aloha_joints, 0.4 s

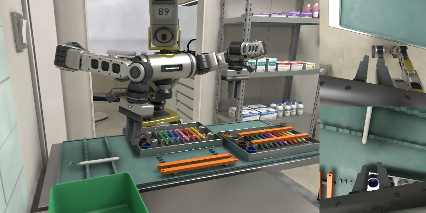R joints 120 61 -121 101 -82 90 -66, 432 -353 67, -3 -14 -99, -98 -21 6, 20. L joints 117 58 -98 130 -70 92 -121, 316 197 118, 0 0 -100, -21 -98 0, 19. Torso joints 389. Base. Camera 1096 -644 370, -83 49 -27, 50 86 0
[2.037, 1.010, -1.713, 2.272, -1.220, 1.608, -2.106, 0.18, 2.086, 1.063, -2.106, 1.758, -1.440, 1.563, -1.160, 0.18, 0.389, 0.000, 0.000, 0.000]

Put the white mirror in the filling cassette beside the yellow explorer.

[2.037, 1.011, -1.713, 2.272, -1.219, 1.609, -2.107, 0.18, 2.080, 1.230, -2.127, 1.529, -1.417, 1.516, -1.150, 0.18, 0.389, 0.000, 0.000, 0.000]
